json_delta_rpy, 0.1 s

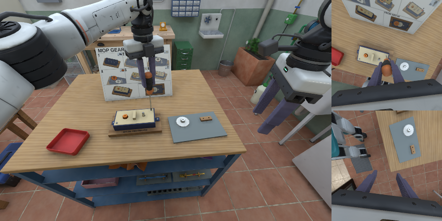R 409 -270 1090, 0 0 -100, 96 -27 0, 71. L 611 91 1079, 0 0 -100, 54 -84 0, 29. Camera 151 3 1369, 71 2 -70, 3 -100 0

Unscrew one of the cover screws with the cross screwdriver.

{"left": {"position": {"x": 0.1, "y": 0.6, "z": 0.0}, "rotation": {"roll": 0.0, "pitch": 0.0, "yaw": 11.5}, "grip": 0.00}}
